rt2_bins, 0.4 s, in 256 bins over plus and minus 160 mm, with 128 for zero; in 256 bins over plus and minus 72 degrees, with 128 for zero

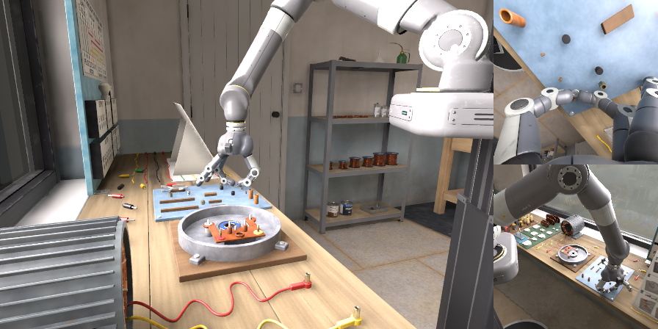R 589 -117 4, 0 0 -100, 100 -3 0, 7, tips 0 -17 158, 30 118 163, 0 14 160, -30 115 165. Base. Camera 339 792 286, 23 -95 -22, -97 -23 0

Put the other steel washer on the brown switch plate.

0 121 146 155 128 128 113 255 128 128 128 128 122 132 128 128 128 128 121 132 128 128 128
